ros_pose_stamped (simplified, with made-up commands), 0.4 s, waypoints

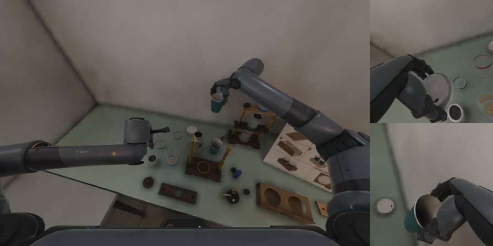R 670 -183 1114, 1 0 -100, 88 48 1, 67, tips 17 4 124, 27 88 125, 6 87 125, -14 42 56. L 459 166 1040, 0 0 -100, -93 -36 0, 78, tips 16 1 124, 28 -94 125, 6 -94 124, -14 -43 56. Base. Head 0 49. Camera 129 0 1527, 66 0 -75, 0 -100 0
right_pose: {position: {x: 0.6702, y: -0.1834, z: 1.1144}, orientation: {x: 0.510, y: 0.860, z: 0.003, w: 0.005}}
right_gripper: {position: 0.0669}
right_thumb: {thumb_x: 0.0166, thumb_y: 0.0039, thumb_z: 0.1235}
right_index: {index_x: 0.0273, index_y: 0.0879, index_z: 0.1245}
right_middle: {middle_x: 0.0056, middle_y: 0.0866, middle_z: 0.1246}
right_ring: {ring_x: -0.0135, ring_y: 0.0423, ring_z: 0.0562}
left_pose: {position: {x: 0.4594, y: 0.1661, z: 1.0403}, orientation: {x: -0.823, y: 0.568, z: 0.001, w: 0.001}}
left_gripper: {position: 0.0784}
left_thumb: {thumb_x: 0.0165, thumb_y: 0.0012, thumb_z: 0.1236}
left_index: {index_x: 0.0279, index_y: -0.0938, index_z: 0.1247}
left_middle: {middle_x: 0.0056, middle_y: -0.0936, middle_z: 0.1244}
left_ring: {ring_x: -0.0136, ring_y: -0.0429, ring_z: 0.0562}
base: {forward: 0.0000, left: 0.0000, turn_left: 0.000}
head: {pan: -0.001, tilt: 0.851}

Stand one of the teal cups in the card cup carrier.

right_pose: {position: {x: 0.6069, y: -0.2238, z: 1.2148}, orientation: {x: 0.503, y: 0.864, z: 0.000, w: 0.001}}
right_gripper: {position: 0.0521}
right_thumb: {thumb_x: 0.0167, thumb_y: 0.0132, thumb_z: 0.1240}
right_index: {index_x: 0.0274, index_y: 0.0820, index_z: 0.1247}
right_middle: {middle_x: 0.0056, middle_y: 0.0816, middle_z: 0.1236}
right_ring: {ring_x: -0.0134, ring_y: 0.0424, ring_z: 0.0561}
left_pose: {position: {x: 0.4591, y: 0.1660, z: 1.0405}, orientation: {x: -0.823, y: 0.568, z: 0.001, w: 0.001}}
left_gripper: {position: 0.0634}
left_thumb: {thumb_x: 0.0173, thumb_y: -0.0079, thumb_z: 0.1245}
left_index: {index_x: 0.0280, index_y: -0.0893, index_z: 0.1254}
left_middle: {middle_x: 0.0056, middle_y: -0.0897, middle_z: 0.1243}
left_ring: {ring_x: -0.0135, ring_y: -0.0429, ring_z: 0.0561}
base: {forward: 0.0002, left: 0.0000, turn_left: 0.000}
